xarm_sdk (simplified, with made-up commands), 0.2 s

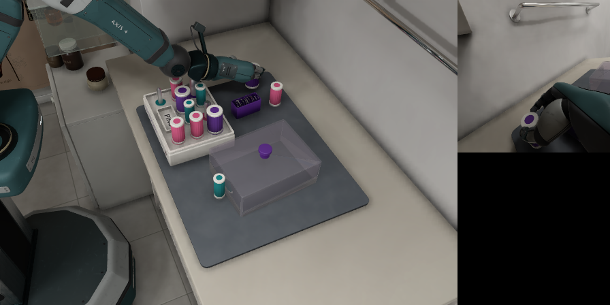R 716 145 84, 54 66 -52, 77 -63 0, 20, tips 15 22 124, 15 70 125, 6 44 72. Base. Camera 498 -725 773, 12 64 -76, 99 -17 1
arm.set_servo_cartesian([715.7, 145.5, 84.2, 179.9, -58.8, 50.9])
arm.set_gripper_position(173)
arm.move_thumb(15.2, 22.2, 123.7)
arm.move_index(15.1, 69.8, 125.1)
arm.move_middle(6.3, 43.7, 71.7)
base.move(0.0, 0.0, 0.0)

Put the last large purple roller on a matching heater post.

arm.set_servo_cartesian([676.5, 134.6, 112.1, 179.9, -58.7, 50.5])
arm.set_gripper_position(37)
arm.move_thumb(15.8, 32.0, 122.2)
arm.move_index(16.0, 60.8, 123.4)
arm.move_middle(6.3, 43.7, 68.7)
